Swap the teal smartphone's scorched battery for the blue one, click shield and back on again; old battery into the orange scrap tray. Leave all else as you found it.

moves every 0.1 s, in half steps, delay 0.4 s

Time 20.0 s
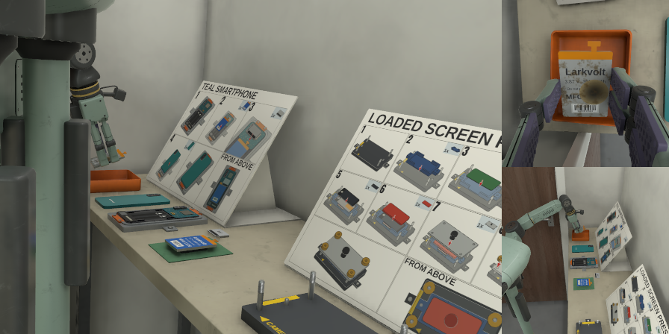C511 R419564571522593529549515414051e358536482

R515522510485500524500
R512520511477498522500
R510520512470498518500
R508526511468500513500
R506534506475500509500
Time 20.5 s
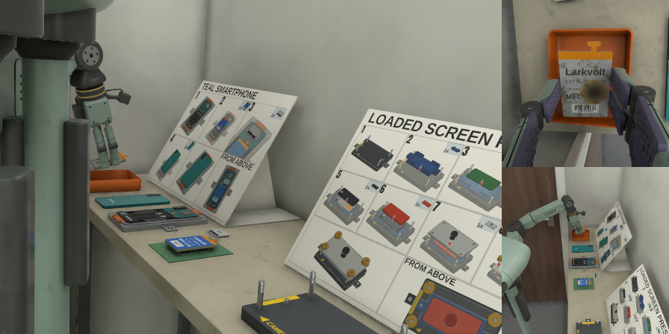C511 R420567572513596526548517414051e364533486

R504542502486500506500
R500540500494500503500
R499532502
R500520500
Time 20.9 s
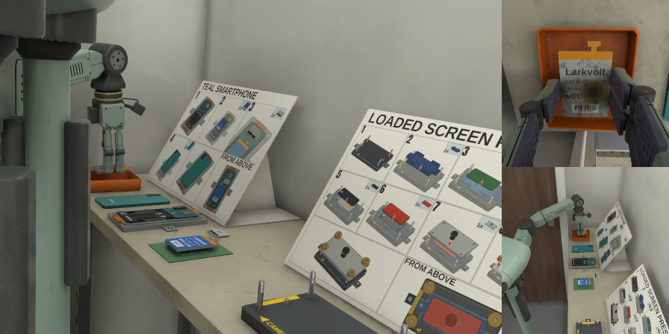C511 R422571574502600505547503412051e380531494

R500510500500500500510
R500504500500500500505
hold
R500500500
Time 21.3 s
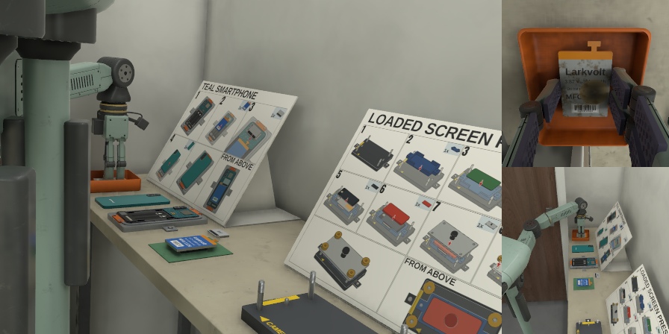C511 R422579574500600500547500412051e382534495

hold
hold
hold
R500478500
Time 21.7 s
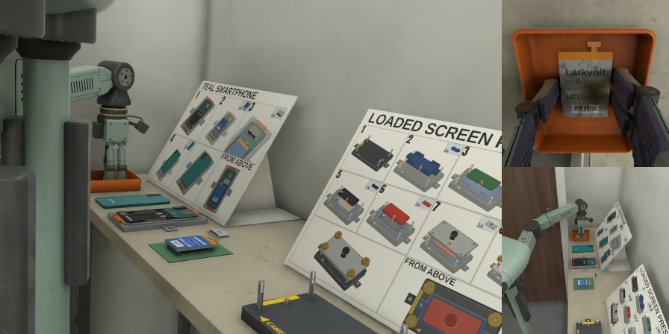C511 R422580574500600500547500412057e382535495

R502456496
R515440476504500497500
R528444452507498495500
R541460427511498492500
R551480409513498489503
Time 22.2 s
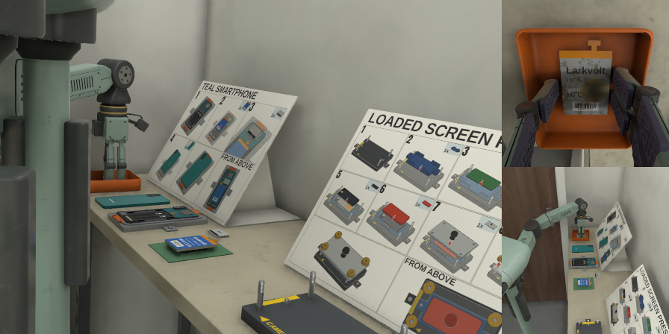C511 R423574573500600500547500412057e382532495

R557496401515500485500
R557500401515500485500e436524466
R557502401515498485500e446524469
R557502401513498484500
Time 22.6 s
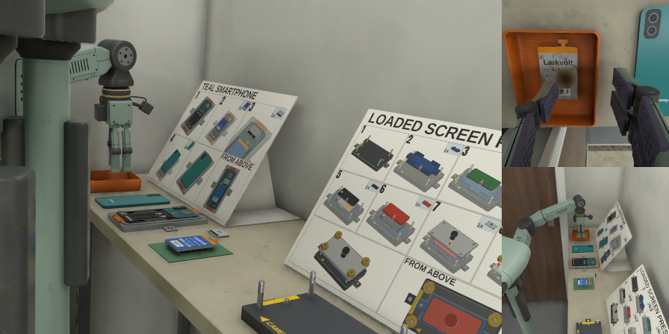C511 R430567560505600508548505412057e370529489

R558502400512498486500
R558502400510500490500
R559500402505500491500
R559500402
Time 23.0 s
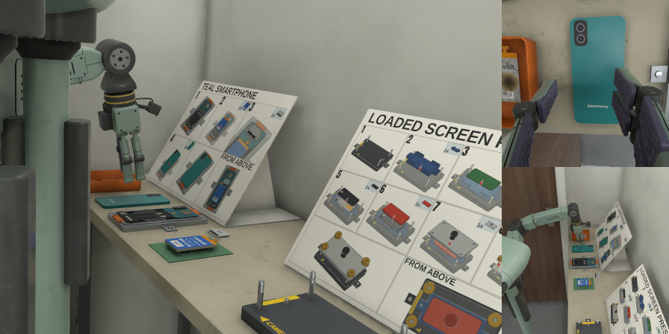C511 R441567540515597520550510414060e359533482

R562500401496498495500
R561500403495498497500
R561502403493500496500e535488523
R560502405493500496500
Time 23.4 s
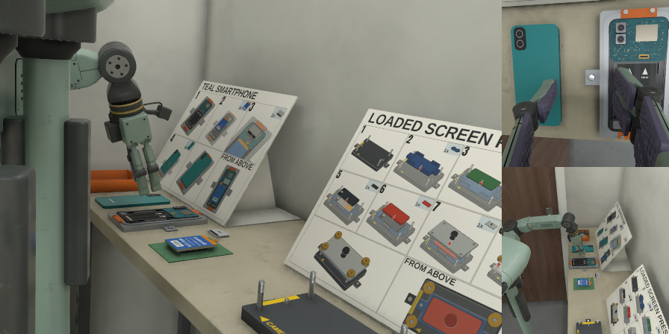C511 R455567517520595525551512415060e357532480

R563500400493500496500
R561500403492500498500
R556500408
R550500420495500497500
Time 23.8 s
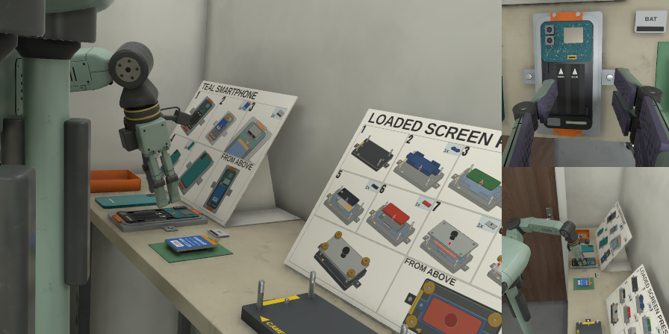C511 R465567499522595522552508415060e363528484

R538500437
R527500458
R514500478
R505500491
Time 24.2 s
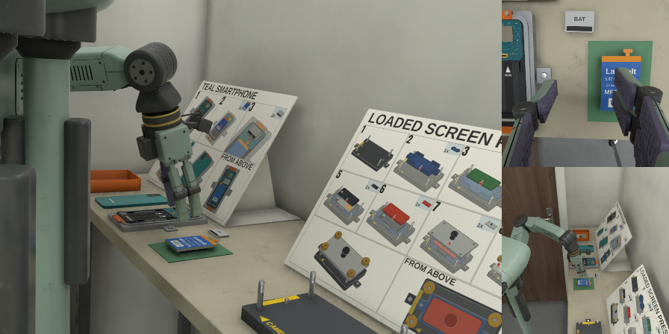C511 R476567480523596519552505415060e375521489

hold
hold
R501512503492500507500
R501524503486500518500e531508514
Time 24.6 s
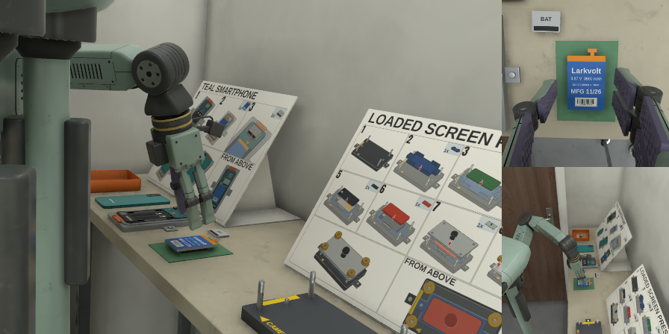C511 R480567475523596519553504415060e380519490

R503528504481500524500
R504526502481500524500
R501528503483500523500
R501530503485500519500
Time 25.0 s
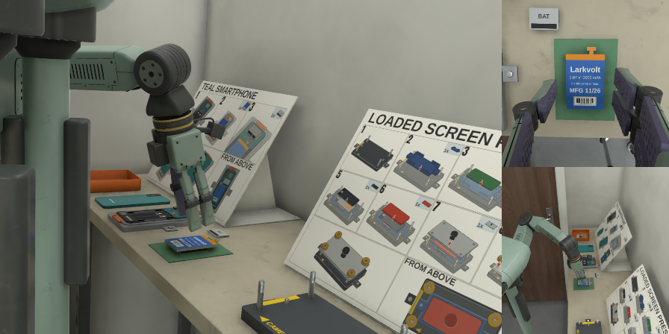C511 R480570475518597514552502415060e383520491

R501526503492500511500
R500520500
R500512500
hold
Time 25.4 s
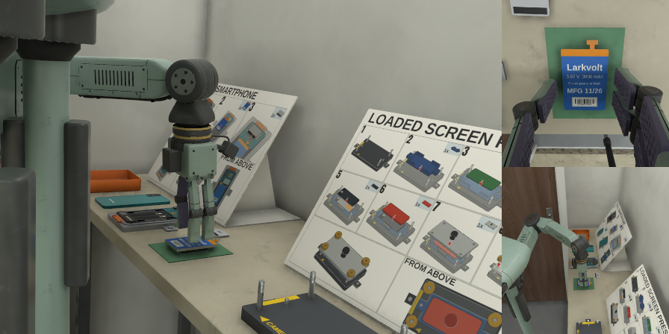C511 R480576475501600500552500415060e391521494

hold
hold
R500500500500500500488
hold
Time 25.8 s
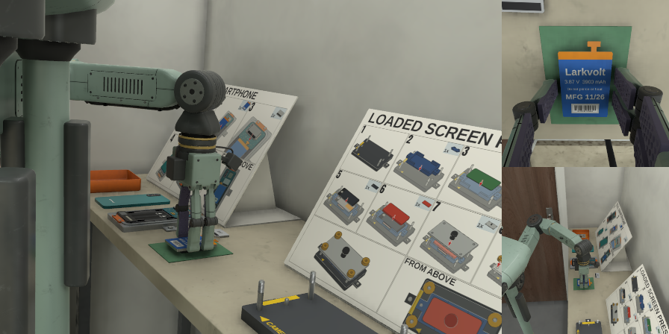C511 R480578475500600500552500415060e392522495

hold
hold
hold
hold
R498488499501500498495
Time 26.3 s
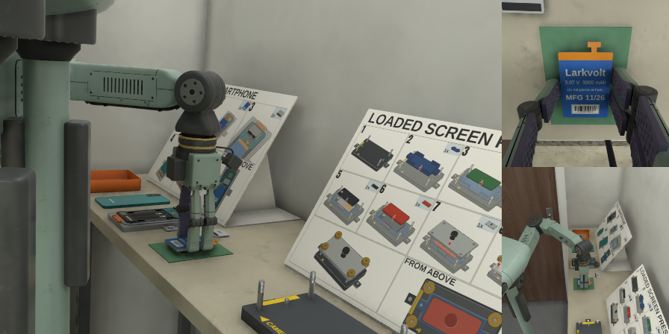C511 R480578475500600500552500415052e392522495

R496470503502500496500
R486454518508500493500
R468450542515500485500
R449460566519500481500
R440478579519500481500
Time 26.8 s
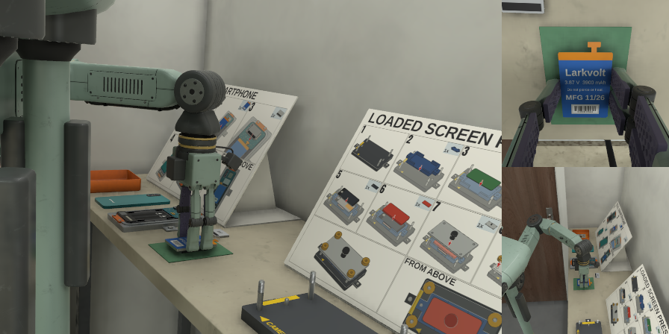C511 R480577475501600500552500415051e391521494

R438492587
R440500588498500504500e452530484
R447506583486500513500
R454512573483498518500
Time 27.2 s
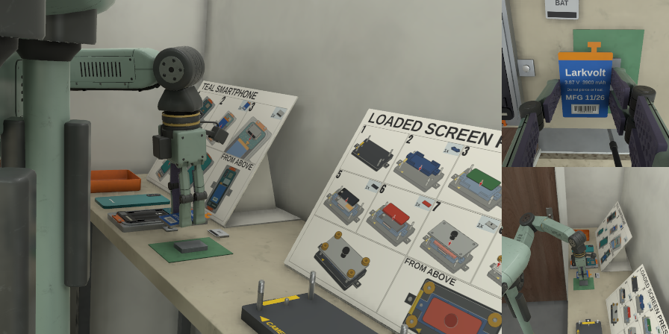C511 R473568485511599511552503415051e375522489

R464520558486498518500
R476528541490500515500
R484534526493500510500
R493532512495500504500
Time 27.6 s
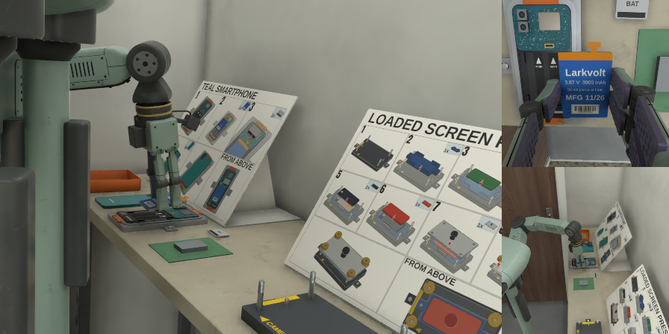C511 R460569504508599506552501415051e368527487

R498522504499500502500
hold
hold
hold
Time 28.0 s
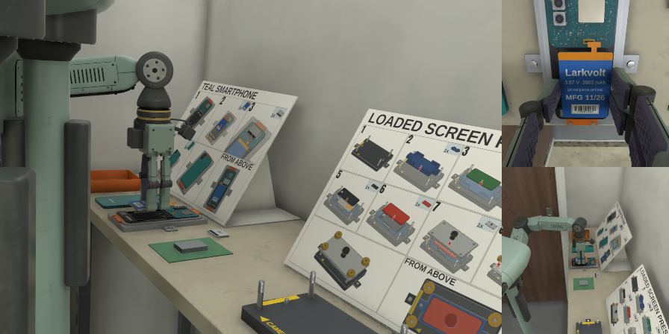C511 R457575511501600500552500415051e370529488

R502500501
R502502501
R502504501
R500506500
R500506500
